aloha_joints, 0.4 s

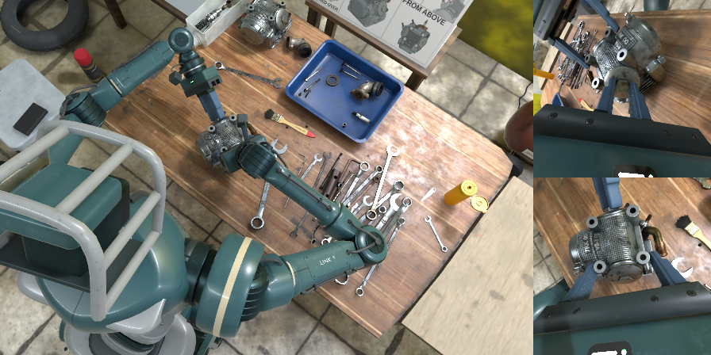R joints 48 48 -57 135 55 -76 -153, 391 -85 98, 38 43 -82, 74 -67 -1, 86. L joints 62 13 -55 57 109 -100 31, 467 -2 88, -56 -62 -54, -7 69 -72, 22. Torso joints 225. Base. Camera 18 -276 1098, 30 8 -95, 31 -95 2
[1.078, 0.220, -0.966, 0.990, 1.908, -1.744, 0.541, 0.20, 0.844, 0.836, -0.995, 2.348, 0.952, -1.335, -2.664, 0.78, 0.225, 0.000, 0.000, 0.000]

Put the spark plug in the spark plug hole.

[1.076, 0.222, -0.965, 0.995, 1.908, -1.745, 0.528, 0.09, 0.865, 0.887, -0.952, 2.387, 1.024, -1.346, -2.655, 0.87, 0.225, 0.000, 0.000, 0.000]
